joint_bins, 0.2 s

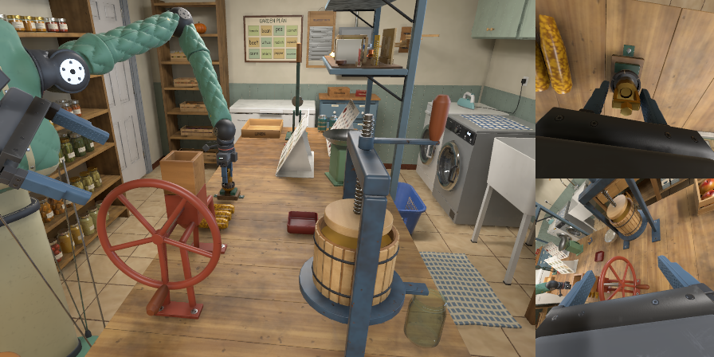R joints 77 54 -67 116 -93 50 32, 782 -113 486, 42 69 -59, 58 -70 -41, 110. L joints 3 110 -54 120 -98 36 -137, 378 679 93, 0 0 -100, -32 95 0, 54. Torso joints 882. Base. Camera 1234 -358 650, -49 78 -39, 85 53 -1

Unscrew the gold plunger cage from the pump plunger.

128 128 128 128 128 128 128 255 128 128 128 128 128 128 128 33 128 128 128 128
